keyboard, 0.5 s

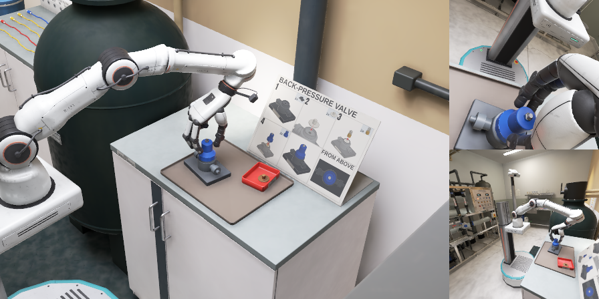R -39 1080 1510, 1 100 0, -92 1 -40, 43, tips 21 34 176, 34 98 178, 9 99 177, -14 59 87, -31 56 79. Camera 2055, 1 59 81, 100 -2 0

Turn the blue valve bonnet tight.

> a1 r1 w1 k1 q57 index -1 1 0 ring 0 0 5 little 0 0 2
